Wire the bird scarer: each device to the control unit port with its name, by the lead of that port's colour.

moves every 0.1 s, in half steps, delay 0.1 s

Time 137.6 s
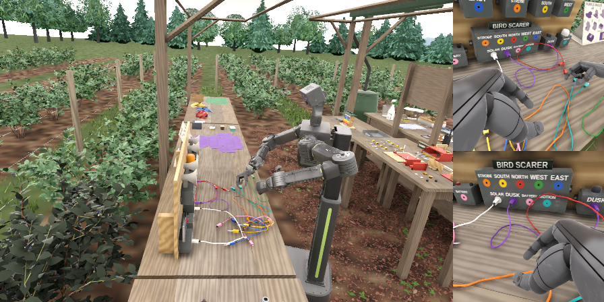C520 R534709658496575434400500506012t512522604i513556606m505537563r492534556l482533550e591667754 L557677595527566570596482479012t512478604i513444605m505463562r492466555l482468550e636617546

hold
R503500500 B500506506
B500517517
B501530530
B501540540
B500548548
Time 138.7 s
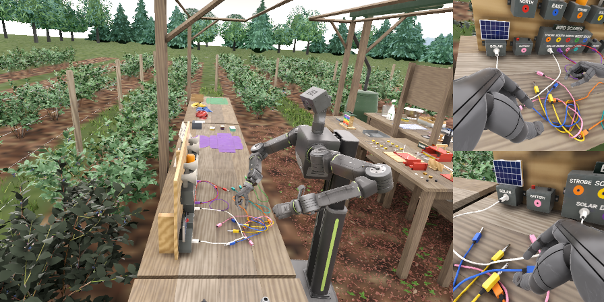C520 R533709588514575435402500479012t512522604i513556606m505537563r492534556l482533550e562667696 L572677533507565575598482506012t512478604i513444605m505463562r492466555l482468550e661617508

B500532532
B500521521
hold
hold
hold
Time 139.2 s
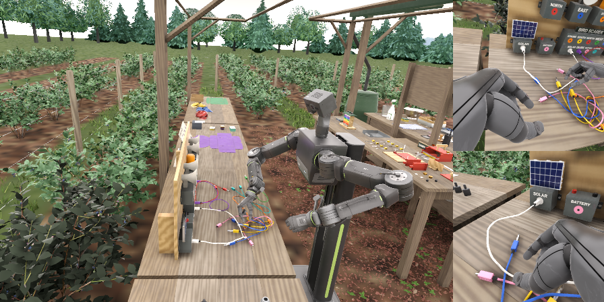C520 R535709572519575436404500472012t512522604i513556606m505537563r492534556l482533550e557667682 L578677520502566575598482513012t512478604i513444605m505463562r492466555l482468550e669617500

hold
hold
hold
hold
hold
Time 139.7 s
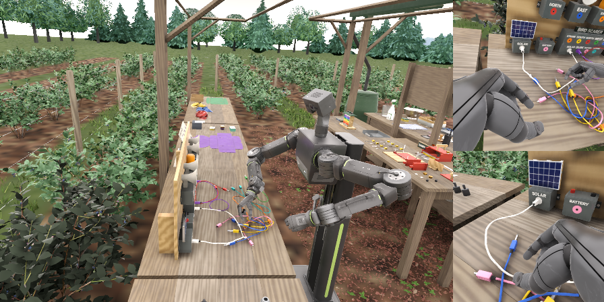C520 R535709571519575436404500472012t512522604i513556606m505537563r492534556l482533550e557667681 L578677520502565576598482513012t512478604i513444605m505463562r492466555l482468550e668617500

hold
R506506488
R510516470500498500500
R514526452500496500500
R516536441500494500500
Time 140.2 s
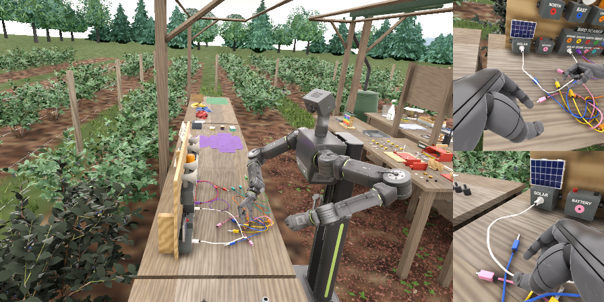C520 R536711568519575436404500471012t512522604i513556606m505537563r492534556l482533550e557668678 L578677520502566575598482513012t512478604i513444605m505463562r492466555l482468550e668617500

R516544435500494500500
R516550435498494501500e514524429
R517556440498494501500
R516558445498494501500
R514554459
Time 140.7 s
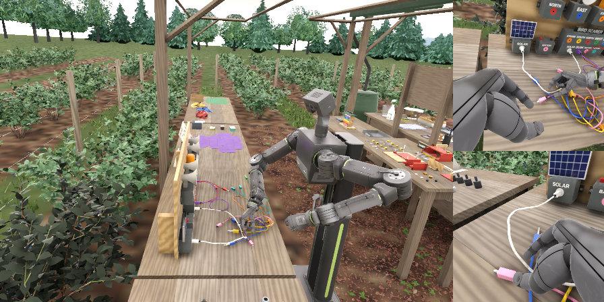C520 R539722555522574437406500467012t512522604i513556606m505537563r492534556l482533550e560673664 L578677520502566575598482513012t512478604i513444605m505463562r492466555l482468550e668617500

R510546473
R506534485
R504524495
R503514500500500500500
hold
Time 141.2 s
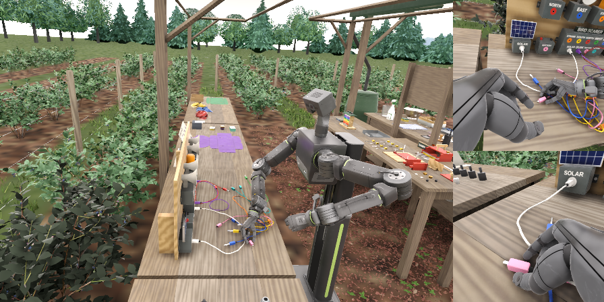C520 R540729552523574437406500466012t512522604i513556606m505537563r492534556l482533550e564677659 L578677520502566575598482513012t512478604i513444605m505463562r492466555l482468550e668617500

hold
Rt500503500i500496500
Rt500505500i500494500
hold
Rt500504500i501494500
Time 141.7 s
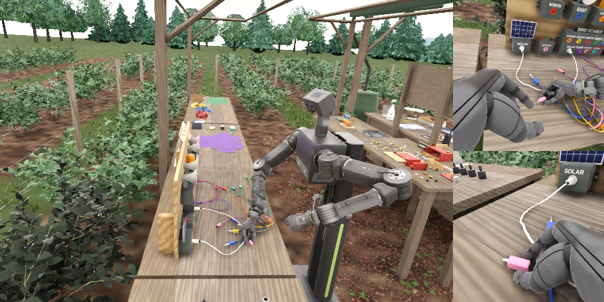C520 R540729552523574437406500466005t513526604i513551606m505537563r492534556l482533550e564677659 L578677520502566575598482513012t512478604i513444605m505463562r492466555l482468550e668617500

Rt500504500i501494500
Rt500504500i501496500
Rt500505499i501493498
Rt501514496i503484494m500500497r500500498l501500498
Rt502522492i504477490
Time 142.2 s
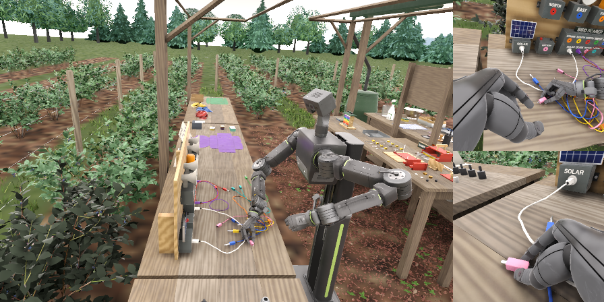C520 R540729552523574437406500466003t513527605i514548606m505537562r492534555l482533550e564677659 L578677520502566575598482513012t512478604i513444605m505463562r492466555l482468550e668617500

Rt502520493i503480491r500500497
Rt501514496i501487495m500500497l501500498
Rt501511497i502489496r500500498
Rm500500497r500500498l501500498
Ri501488496m500500497r500500498l500500498
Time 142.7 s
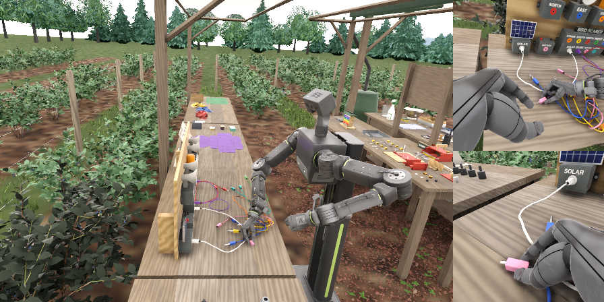C520 R540729552523574437406500466003t513527605i515547606m505537557r492534552l483533547e564677659 L578677520502566575598482513012t512478604i513444605m505463562r492466555l482468550e668617500

Rr500500498l500500498
hold
Rt501512496m500500498r500500498l500500498
hold
hold
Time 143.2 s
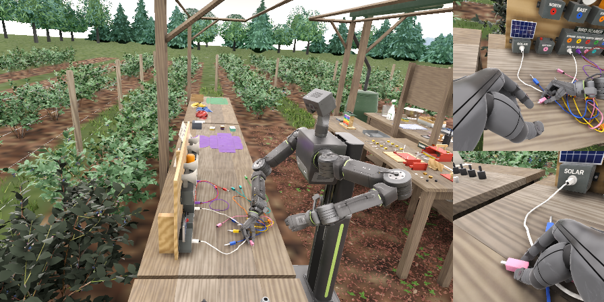C520 R540729552523574437406500466003t513527605i513548606m505537554r492533549l482533544e564677659 L578677520502566575598482513012t512478604i513444605m505463562r492466555l482468550e668617500

R501484502m500501498r499501499l500501499
R501466502
R498438501499500496500e472466509
R500416503498500494500e462454513
R496392505497502492500r500501499l500501500e456442518
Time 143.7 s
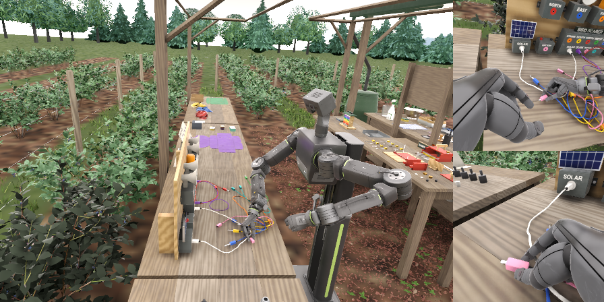C520 R540722552524574437406501466003t513527605i513548606m505538552r491534548l482534543e560673661 L578677520502566575598482513012t512478604i513444605m505463562r492466555l482468550e668617500

R496372505496502491500t501513496i502486495e456436521
R493354508493504488500t502515495i503484494e456428521
R493340510492504486500t501517494i503482493r500501499e456420521
R495332514492504486500t502519493i504480491e458416521
R496328515492506486500t502521492i501479490e463416520
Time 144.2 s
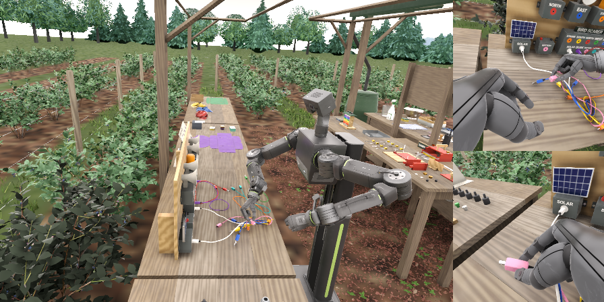C520 R538694553527569433405507469002t511528604i517547606m505538552r491536547l482535543e552659665 L578677520502566575598482513012t512478604i513444605m505463562r492466555l482468550e668617500

R498330517492506486500t505523491i501477489e469418518
R499330518491508484500e474418515
R500332520492508486500e477416512
R503332520490508487500e481418512
R504332522490508487500e484418509
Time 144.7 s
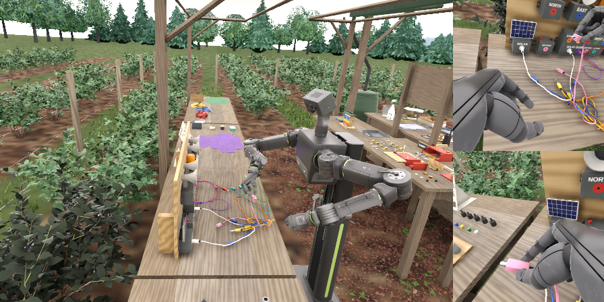C520 R538660556530563428405515474002t511527605i513547606m505538552r491536547l482535543e546643669 L578677520502566575598482513012t512478604i513444605m505463562r492466555l482468550e668617500

R505330524490510487500e488418511
R508330527489512488500e492416509
R509330526489512488500
R510332527489512488500e500408503
R512332526488512487500e506390508
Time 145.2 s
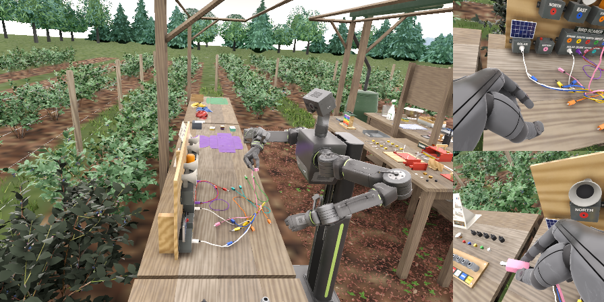C520 R538627560529555421404522480002t511527605i513547606m505538552r491536547l482535543e545626670 L578677520502566575598482513012t512478604i513444605m505463562r492466555l482468550e668617500

R513332528486514488500e516372518
R515332526486514488500e522374516
R516332528484516489500e532374516
R515332526484516489500e537384510
R512332523482516489500e547382510
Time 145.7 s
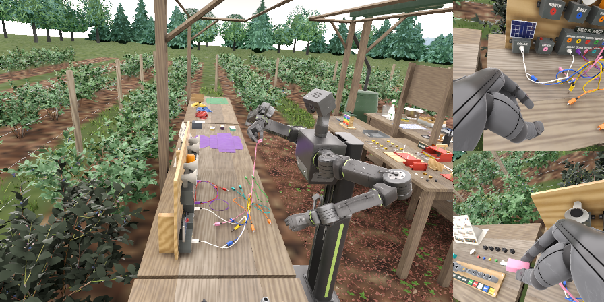C520 R540594565525545414405528487002t511527605i513547606m505538552r491536547l482535543e549602673 L578677520502566575598482513012t512478604i513444605m505463562r492466555l482468550e668617500

R513330520482518489500e550392500
R512328519479518488500e554398495
R510330517479518488500e559402488
R510332517476518488500e558414481
R509336516473518488500e555426474
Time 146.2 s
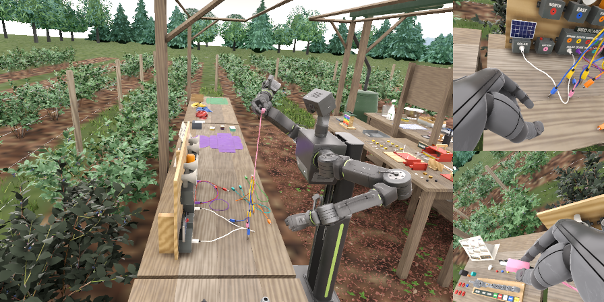C520 R541561568517532407406535494002t511527605i513547606m505538552r491536547l482535543e560582673 L578677520502566575598482513012t512478604i513444605m505463562r492466555l482468550e668617500

R509348516473518490500
R510366513474516492500
R508392511478514494500
R507420510482510496500
R504452509488506497500
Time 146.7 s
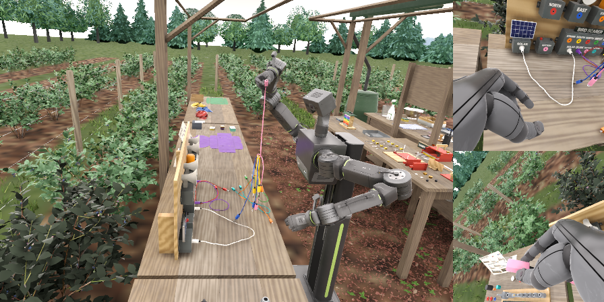C520 R542535569509516402408540498002t511527605i513547606m505538552r491536547l482535543e568572667 L578677520502566575598482513012t512478604i513444605m505463562r492466555l482468550e668617500

hold
hold
R502496503
hold
hold
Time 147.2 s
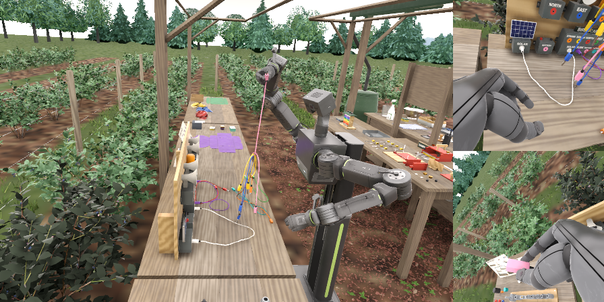C520 R542532570508513401409540498002t510528605i513547606m505538552r491536547l482535543e569571666 L578677520502566575598482513012t512478604i513444605m505463562r492466555l482468550e668617500

hold
hold
hold
hold
hold
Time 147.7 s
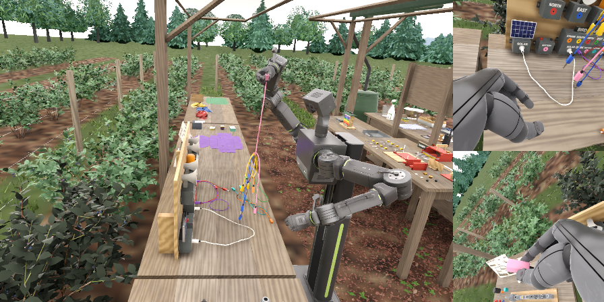C520 R542532570508513401409540498002t510528605i513547606m505538552r491536547l482535543e569571666 L578677520502566575598482513012t512478604i513444605m505463562r492466555l482468550e668617500

hold
hold
hold
hold
hold
